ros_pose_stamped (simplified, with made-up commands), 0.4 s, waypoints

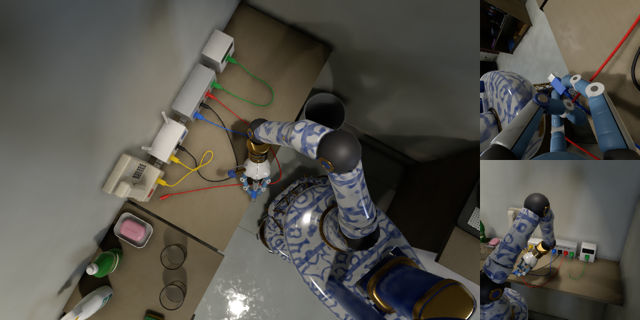R 334 148 60, -50 48 -72, 53 -49 -69, 21, tips 0 29 102, 15 2 147, -12 0 145. Base. Camera 332 203 1360, 9 -7 -99, -64 -77 -1
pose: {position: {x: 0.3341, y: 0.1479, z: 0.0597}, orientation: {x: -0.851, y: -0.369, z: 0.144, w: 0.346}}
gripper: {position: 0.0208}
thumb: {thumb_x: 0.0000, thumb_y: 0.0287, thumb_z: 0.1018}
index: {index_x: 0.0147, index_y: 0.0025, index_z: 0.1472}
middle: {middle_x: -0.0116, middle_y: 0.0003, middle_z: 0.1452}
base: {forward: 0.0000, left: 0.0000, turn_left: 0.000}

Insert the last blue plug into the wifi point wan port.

pose: {position: {x: 0.3695, y: 0.1371, z: 0.1173}, orientation: {x: -0.892, y: -0.187, z: 0.066, w: 0.407}}
gripper: {position: 0.0058}
thumb: {thumb_x: 0.0000, thumb_y: 0.0286, thumb_z: 0.1019}
index: {index_x: -0.0053, index_y: -0.0008, index_z: 0.1375}
middle: {middle_x: 0.0071, middle_y: -0.0013, middle_z: 0.1362}
base: {forward: 0.0001, left: 0.0000, turn_left: 0.000}
